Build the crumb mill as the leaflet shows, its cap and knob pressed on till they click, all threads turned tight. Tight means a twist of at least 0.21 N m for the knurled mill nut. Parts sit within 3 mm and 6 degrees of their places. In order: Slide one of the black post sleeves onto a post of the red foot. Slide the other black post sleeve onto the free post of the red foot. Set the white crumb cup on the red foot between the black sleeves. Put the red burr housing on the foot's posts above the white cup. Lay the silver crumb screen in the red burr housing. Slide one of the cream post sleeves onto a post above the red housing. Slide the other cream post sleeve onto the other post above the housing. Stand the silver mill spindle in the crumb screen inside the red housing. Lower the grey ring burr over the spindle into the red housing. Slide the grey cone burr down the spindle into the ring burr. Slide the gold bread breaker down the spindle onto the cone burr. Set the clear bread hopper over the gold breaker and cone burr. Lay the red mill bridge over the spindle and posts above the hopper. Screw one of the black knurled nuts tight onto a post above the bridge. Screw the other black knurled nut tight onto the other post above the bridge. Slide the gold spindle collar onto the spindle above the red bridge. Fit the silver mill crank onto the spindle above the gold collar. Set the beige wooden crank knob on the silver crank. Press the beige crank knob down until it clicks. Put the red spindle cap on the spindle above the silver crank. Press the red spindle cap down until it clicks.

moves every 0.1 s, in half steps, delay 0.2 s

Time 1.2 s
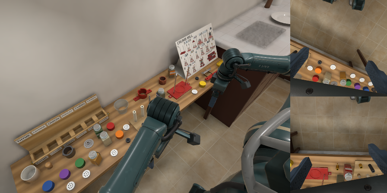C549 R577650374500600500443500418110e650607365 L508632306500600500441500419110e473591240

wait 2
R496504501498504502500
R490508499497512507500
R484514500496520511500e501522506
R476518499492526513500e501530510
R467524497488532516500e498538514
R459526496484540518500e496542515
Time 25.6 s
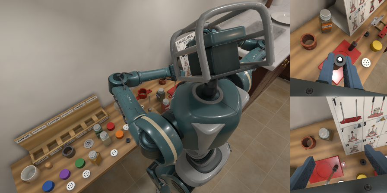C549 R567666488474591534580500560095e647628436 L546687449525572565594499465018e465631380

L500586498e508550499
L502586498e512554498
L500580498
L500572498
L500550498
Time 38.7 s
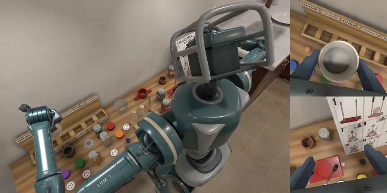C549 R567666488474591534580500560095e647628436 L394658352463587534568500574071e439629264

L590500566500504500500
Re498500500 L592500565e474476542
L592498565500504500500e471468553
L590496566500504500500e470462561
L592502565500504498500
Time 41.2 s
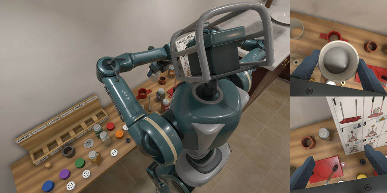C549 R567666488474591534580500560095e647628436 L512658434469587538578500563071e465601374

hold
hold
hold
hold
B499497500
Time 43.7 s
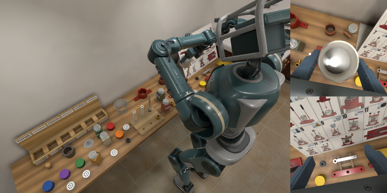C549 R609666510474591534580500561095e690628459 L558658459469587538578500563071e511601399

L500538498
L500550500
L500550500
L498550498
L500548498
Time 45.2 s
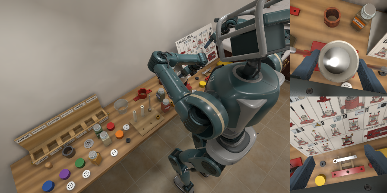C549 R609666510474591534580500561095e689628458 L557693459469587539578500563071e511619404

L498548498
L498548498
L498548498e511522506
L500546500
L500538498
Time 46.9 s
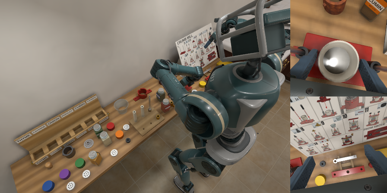C549 R609666510474591534580500560095e690628458 L556713458469587538578500563077e514630406

L514464484
L517438479500502498465
L514420484498504498500
R485500492 L507406491496506499500
R458500478 L505396495495508497500
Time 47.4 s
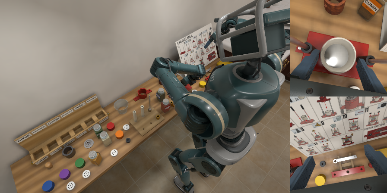C549 R609666510474591534580500560095e690628458 L559704455470587539578499562064e512624405

R430500462 L500392498495510495500
R410500450 L493390495493510495500e476438473
R401500446 L477400483492512497500
R399500444 L455416468492512497500
R397500444 L431442453492512497500
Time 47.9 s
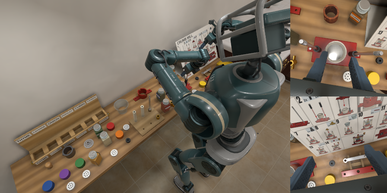C549 R594666502474591534580500560095e678628469 L559677454476590537583499556042e505608398

R397500444e402488551 L415468444492512497500
R399502446 L408490441492510497500
R401504446 L406500439493510497500
R401514446 L406502437494510499500
R401522446 L406502437492510499500
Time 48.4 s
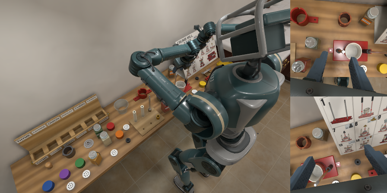C549 R568666487474591534580500560095e652626481 L539666441482593533589501546042e484606378

R405532447 L406502437492510497500e444512393
R408542449 L408502437492508497500
R410548450e396516495 L408500437494508499500
R412552452e399516488 L408502439494510499500
R414554452 L406502439492510497500
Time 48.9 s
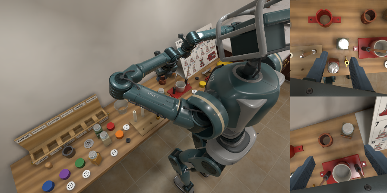C549 R543674474475591534580500560095e623628484 L514666424487595529592502538042e470610350

R414556450 L406502437492510497500
R412554452 L406500437494510499500
R412554452 L406502437494510499500
R412554452 L408502437492510499500e510518416
R414554452 L408500439492510499500e513514425
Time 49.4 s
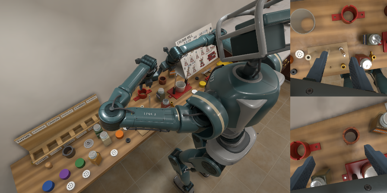C549 R520688461475591534580500560095e598635476 L490667408491597524596502529042e467618322

R414554452 L408500439494510499500e515518437
R414554452 L406502437493510497500e516518443
R421548457 L406502437492510497500
R436540465 L406500437492510499500
R459526480 L408500439494510499500
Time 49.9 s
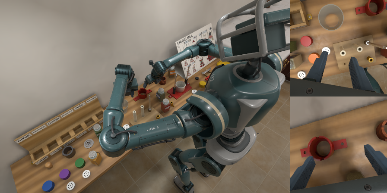C549 R495703447475591534580500560095e577643460 L463667391495598518598501520042e471622306

R481512493 L408500439494510499500
R494502499500500500500 L408502437494510499500
L408508439492512499500
L410522440492512499500
L417540443492512499500
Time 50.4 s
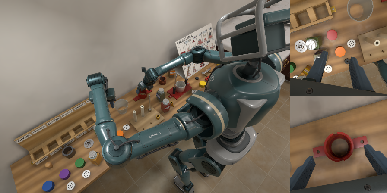C549 R489707444475591534580500560095e572645454 L438668375498599513599500511042e473624301

L426562450492512499500
L437580459492512501500
L446592465492510501500e493508519
L455598468494510501500e491508523
L458600472494510501500
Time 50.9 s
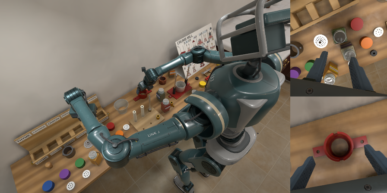C549 R489707444474591534580500561095e572645454 L421682363500600507600500501042e472627304

L459600472494510501500
L462590475494508501500
L469572478494508503500
L480546487
L491520493
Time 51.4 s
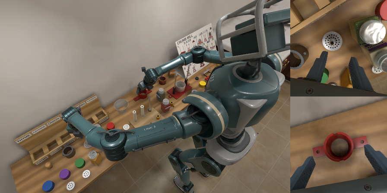C549 R489707444474591534580500561095e572645454 L410707356501600501600499493042e468632313

L498504498500500500500
hold
hold
R493520509500498500500
R486538516
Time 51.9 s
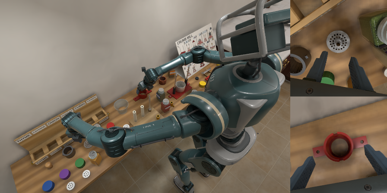C549 R489707445474591534580500561095e572645454 L408711355500600500600500491042e468633315

R486552518
R488550514
R494542511
R495526509
R498514502
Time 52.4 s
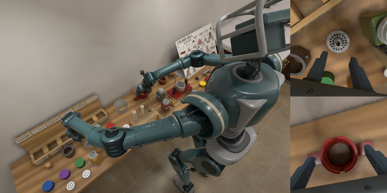C549 R487718448474591534579500561095e571651450 L408711355500600500600500491042e468633315

hold
R500500500
R500498500500500500466
hold
hold
hold
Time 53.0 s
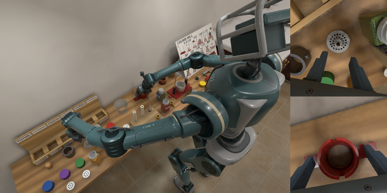C549 R486720449474591534579500561089e571652449 L408711355500600500600500491042e468633315

hold
hold
R502496502
R510476503500500500492
R525450502
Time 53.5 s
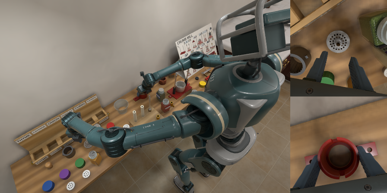C549 R486720448474591534579500561068e571652449 L408711355500600500600500491042e468633315

R543428502500498500500 L502500500
R559418502
R565414503
R567414504500498500500
R567416504
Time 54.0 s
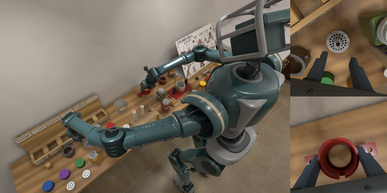C549 R498702449474591533578500562068e580643463 L409711355500600500600500491042e468633314

R565416505
R565416503
R567416502
R567416504500498500500e551452531 Le500498500
R567416504e555452528
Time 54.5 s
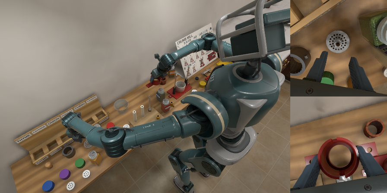C549 R514683450473590533578500563068e593632474 L409711355500600500600500491042e468633314

R571420504e554460524
R577428503500498498500e560466524
R588448505e570474524
R598472506e582486524
R602496505500500500500
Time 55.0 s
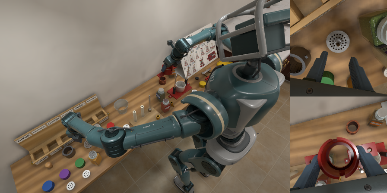C549 R535663451473591533577500564068e608622480 L409711355500600500600500491042e468633315

R600512506
R583518504500498498500
R563514503
R535508501
hold
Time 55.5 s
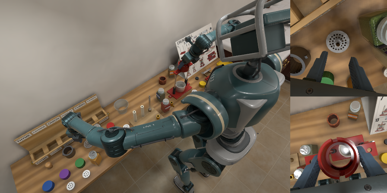C549 R558664453473591533576500565068e629624484 L409711355500600500600500491042e468633315

hold
hold
R488502516
R476504530500502500500
R476512532
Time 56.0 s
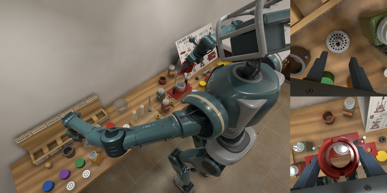C549 R559665454473591532576499565068e630625484 L409711355500600500600500491042e468633314

R483516521
R493516509500500502500
R498514502
R500512500
R500512500
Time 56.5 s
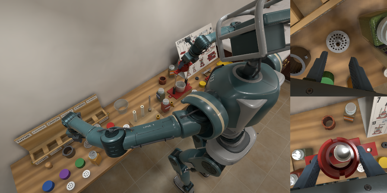C549 R555669458473591532577500564068e631627484 L409711355500600500600500491042e468633314

hold
hold
hold
R502504500
R502510500
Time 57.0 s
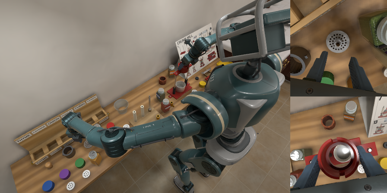C549 R555671458473591532577500564068e631628484 L409711355500600500600500491042e468633314

R502514500
R500510500
R500506498500496500500
R500504498500494500500
R500504500500502500500
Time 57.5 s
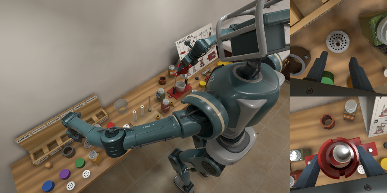C549 R555673458472591532576500565068e631630484 L409711355500600500600500491042e468633314

R500502500500508500500
R500504500500504500500
R500506500500498500500
hold
hold
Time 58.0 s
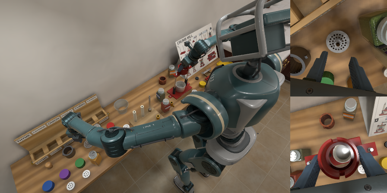C549 R555675458473591532577500564068e631631484 L409711355500600500600500491042e468633314

hold
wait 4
R502528500
R502560502e506522499
R502582502
R502586502
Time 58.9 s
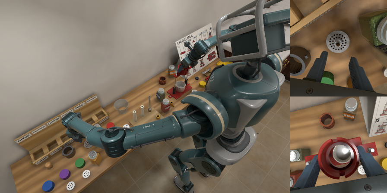C549 R555681458473591532577500564068e631633484 L409711355500600500600500491042e468633314

R502586500
R502578500
R502556500502498498500
R502532502
R502514502
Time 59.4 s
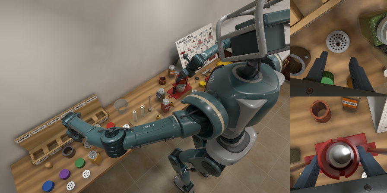C549 R555701458472591532576501565068e632644483 L408711355500600500600500491042e468633314

hold
hold
R502506502500502500510
hold
hold
